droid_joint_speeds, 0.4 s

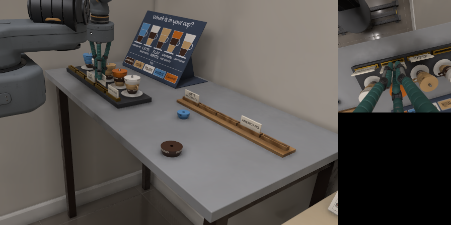R joints 3 -57 53 81 -10 50 9, 472 375 75, 0 7 -100, -50 87 6, 10. Torso joints 833. Base. Camera -19 -727 444, 55 74 -39, 81 -58 5

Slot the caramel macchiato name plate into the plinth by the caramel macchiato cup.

[-0.01, 0.01, 0.04, -0.01, 0.01, -0.03, 0.01, 1.00, 0.000, 0.000, 0.000, 0.000]
